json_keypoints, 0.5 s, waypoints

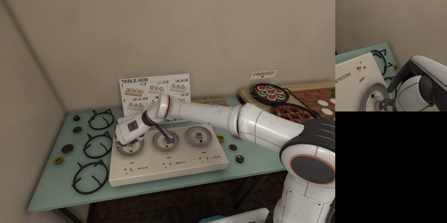R 519 444 148, 41 16 -90, -25 97 6, 6, tips 21 47 177, 22 86 178, 9 62 105, -14 57 93, -30 55 84. Base. Camera 24 366 762, 73 -15 -67, -20 -98 0
{"arm": {"points": [469.7, 425.4, 255.7, 522.3, 431.8, 147.3, 516.0, 456.6, 148.7], "thumb": [21.3, 47.0, 176.6], "index": [22.2, 86.2, 178.0], "middle": [8.8, 61.8, 105.3], "ring": [-14.0, 56.7, 93.1], "little": [-30.2, 55.5, 84.2]}, "base": [0.0, 0.0, 0.000]}

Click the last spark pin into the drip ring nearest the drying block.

{"arm": {"points": [574.8, 440.8, 274.5, 579.3, 427.9, 154.6, 573.0, 453.0, 154.4], "thumb": [21.3, 46.8, 176.7], "index": [22.3, 86.4, 177.8], "middle": [8.7, 61.7, 104.8], "ring": [-14.1, 57.0, 92.8], "little": [-29.8, 55.5, 84.2]}, "base": [0.0, 0.2, 0.000]}
